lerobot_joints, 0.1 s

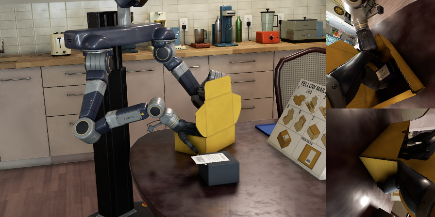R joints 56 34 -80 102 46 -58 -76, 515 -99 771, 67 -8 -74, -2 99 -13, 5, tips 12 37 123, 21 57 124, 4 57 124, -12 57 121, -28 57 109. L joints 31 39 -57 97 57 -82 -52, 470 40 809, 24 1 -97, -5 100 -1, 47, tips 15 -11 124, 24 -74 126, 6 -74 125, -10 -43 56, -22 -42 51. Torso joints 485. Base. Camera 1571 -1430 1368, -66 71 -24, 74 67 -4
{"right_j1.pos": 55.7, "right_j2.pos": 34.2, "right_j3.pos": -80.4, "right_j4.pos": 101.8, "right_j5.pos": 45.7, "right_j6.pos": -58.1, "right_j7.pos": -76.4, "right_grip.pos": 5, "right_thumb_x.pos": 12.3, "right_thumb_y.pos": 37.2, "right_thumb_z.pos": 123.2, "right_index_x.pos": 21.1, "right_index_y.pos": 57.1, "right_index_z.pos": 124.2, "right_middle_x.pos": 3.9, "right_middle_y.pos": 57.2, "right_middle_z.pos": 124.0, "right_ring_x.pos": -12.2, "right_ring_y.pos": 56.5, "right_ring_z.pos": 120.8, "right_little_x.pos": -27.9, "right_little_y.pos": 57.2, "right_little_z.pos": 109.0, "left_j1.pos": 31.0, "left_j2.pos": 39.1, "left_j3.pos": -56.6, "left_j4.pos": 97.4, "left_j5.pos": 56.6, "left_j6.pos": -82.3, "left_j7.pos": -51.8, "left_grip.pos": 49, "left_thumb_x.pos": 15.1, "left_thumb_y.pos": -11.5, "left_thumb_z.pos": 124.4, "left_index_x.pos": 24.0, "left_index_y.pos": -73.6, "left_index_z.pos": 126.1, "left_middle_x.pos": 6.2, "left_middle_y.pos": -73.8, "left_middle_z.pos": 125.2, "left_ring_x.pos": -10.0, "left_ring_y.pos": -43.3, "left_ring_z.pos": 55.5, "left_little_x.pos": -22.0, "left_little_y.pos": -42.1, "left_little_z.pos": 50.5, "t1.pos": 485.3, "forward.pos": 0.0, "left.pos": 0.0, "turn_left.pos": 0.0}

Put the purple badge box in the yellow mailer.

{"right_j1.pos": 56.4, "right_j2.pos": 33.3, "right_j3.pos": -81.4, "right_j4.pos": 100.7, "right_j5.pos": 45.2, "right_j6.pos": -56.9, "right_j7.pos": -77.7, "right_grip.pos": 0, "right_thumb_x.pos": 16.9, "right_thumb_y.pos": 53.4, "right_thumb_z.pos": 117.4, "right_index_x.pos": 20.4, "right_index_y.pos": 48.8, "right_index_z.pos": 121.4, "right_middle_x.pos": 4.2, "right_middle_y.pos": 55.4, "right_middle_z.pos": 123.2, "right_ring_x.pos": -12.1, "right_ring_y.pos": 56.0, "right_ring_z.pos": 120.6, "right_little_x.pos": -27.8, "right_little_y.pos": 57.4, "right_little_z.pos": 109.0, "left_j1.pos": 30.9, "left_j2.pos": 39.3, "left_j3.pos": -56.6, "left_j4.pos": 97.2, "left_j5.pos": 56.6, "left_j6.pos": -82.3, "left_j7.pos": -51.7, "left_grip.pos": 54, "left_thumb_x.pos": 15.1, "left_thumb_y.pos": -8.5, "left_thumb_z.pos": 124.4, "left_index_x.pos": 24.0, "left_index_y.pos": -76.6, "left_index_z.pos": 126.1, "left_middle_x.pos": 6.2, "left_middle_y.pos": -76.8, "left_middle_z.pos": 125.2, "left_ring_x.pos": -10.2, "left_ring_y.pos": -43.5, "left_ring_z.pos": 55.4, "left_little_x.pos": -21.6, "left_little_y.pos": -42.1, "left_little_z.pos": 50.5, "t1.pos": 484.6, "forward.pos": 0.0, "left.pos": -0.1, "turn_left.pos": 0.0}
